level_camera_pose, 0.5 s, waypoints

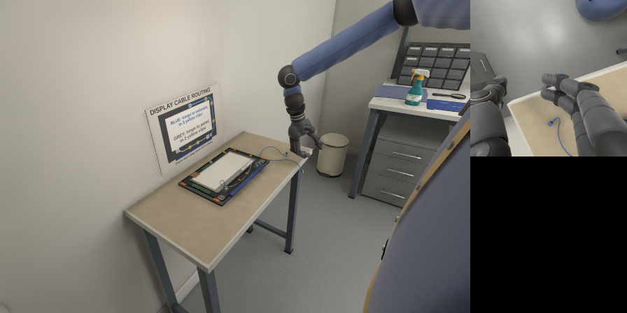R 289 588 944, 26 97 -5, -87 21 -45, 64, tips 0 -91 176, 15 -4 167, -15 -4 167. Base. Camera 1468, -3 52 85, 100 5 0
R572647486526597495413521455064t500500500i500500500m500500500 B500500500

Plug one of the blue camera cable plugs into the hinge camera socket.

R571647485492599488408488463065m500501500
